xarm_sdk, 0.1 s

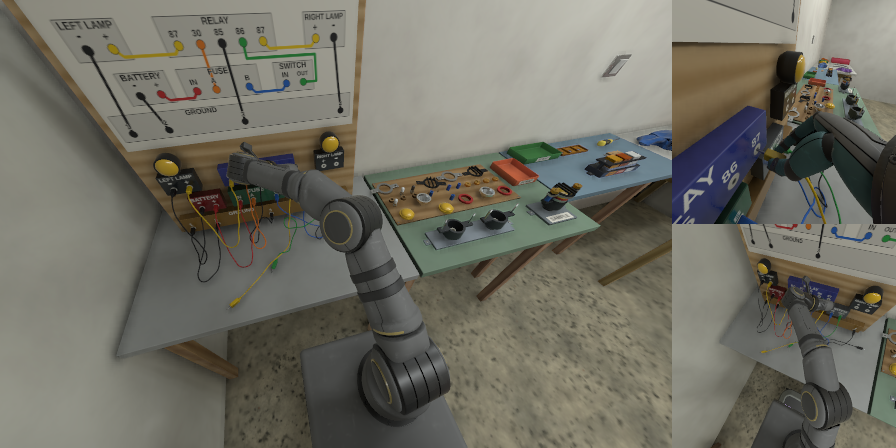R 647 130 220, 64 1 -77, 2 -100 0, 3, tips 13 28 104, 14 48 106, 6 38 54. Base. Head -15 48. Camera 16 139 669, 65 -17 -74, -26 -97 0
arm.set_servo_cartesian([647.1, 129.7, 219.9, 179.7, -40.0, 1.3])
arm.set_gripper_position(26)
arm.move_thumb(13.3, 27.6, 104.4)
arm.move_index(14.2, 47.5, 106.0)
arm.move_middle(5.6, 37.8, 53.9)
base.move(0.0, 0.0, 0.0)
head.move(-14.9, 48.1)

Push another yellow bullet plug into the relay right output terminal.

arm.set_servo_cartesian([643.9, 130.4, 220.4, 179.7, -40.0, 1.4])
arm.set_gripper_position(0)
arm.move_thumb(14.3, 33.6, 103.4)
arm.move_index(14.2, 39.5, 104.0)
arm.move_middle(5.6, 37.8, 54.9)
head.move(-14.8, 48.0)
